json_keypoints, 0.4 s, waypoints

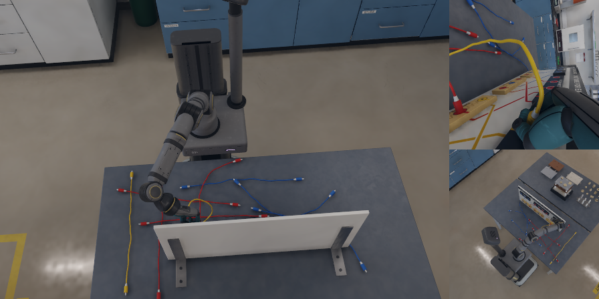R 612 -41 223, 53 8 -84, -19 98 -2, 0, tips 24 48 81, 17 36 89, 5 38 50. Base. Camera 1160 81 1574, -54 0 -84, 6 100 -3
{"arm": {"points": [548.6, -51.3, 324.6, 614.1, -51.2, 223.6, 610.4, -31.5, 223.2], "thumb": [24.1, 48.3, 80.8], "index": [17.2, 36.5, 88.9], "middle": [5.0, 38.2, 49.8]}, "base": [0.0, 0.0, 0.000]}

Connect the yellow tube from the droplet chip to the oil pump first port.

{"arm": {"points": [555.3, -59.6, 328.4, 622.7, -56.8, 228.6, 618.4, -37.3, 228.3], "thumb": [21.5, 62.2, 70.9], "index": [22.8, 15.8, 65.2], "middle": [5.0, 37.2, 54.8]}, "base": [-0.2, -0.1, 0.000]}
